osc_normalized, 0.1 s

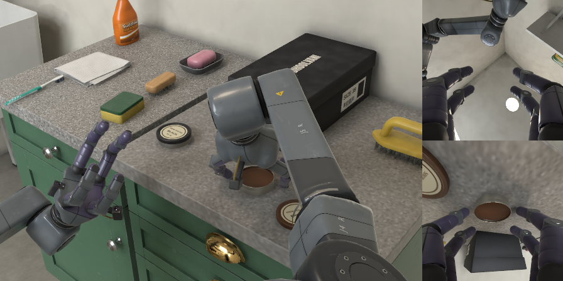R 794 73 31, 53 22 -82, -39 92 0, 92, tips 23 -55 176, 22 56 176, -22 47 175, -22 -47 175. L 544 200 143, 22 -55 81, 76 62 21, 80, tips 22 50 176, 22 -49 176, -22 -49 176, -22 49 176. Camera 93 -445 658, 62 57 -54, 66 -75 -4

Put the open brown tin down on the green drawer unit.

[0.000, 0.000, 0.000, 0.000, 0.000, 0.000, -0.13, 0.000, 0.000, 0.000, 0.000, -0.006, 0.000, 0.000, 0.009, -0.003, 0.000, 0.000, 0.000, 0.000, 0.000, 0.000, 0.000, 0.000, 0.000, -0.06, 0.000, 0.000, 0.000, 0.000, 0.000, 0.000, 0.000, 0.000, 0.000, 0.000, 0.000, 0.000]
